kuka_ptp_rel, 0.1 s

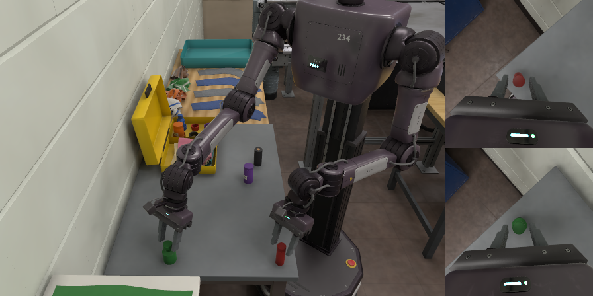R joints 38 1 -11 48 -12 -67 20, 690 -161 79, 31 1 -95, 2 -100 0, 46. L joints 1 7 -21 99 -10 -79 25, 492 102 76, 31 -4 -95, -12 -99 0, 45. Torso joints 851. Base. Camera 1102 404 905, -62 -53 -59, -64 77 -2

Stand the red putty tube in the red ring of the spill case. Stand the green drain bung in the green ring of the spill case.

R: PTP_REL {A1 0.34, A2 -0.09, A3 -0.17, A4 -1.05, A5 0.22, A6 0.71, A7 -0.10}
L: PTP_REL {A1 0.22, A2 0.08, A3 -0.29, A4 -0.75, A5 0.19, A6 0.60, A7 0.10}
L: GRIP(42.1)
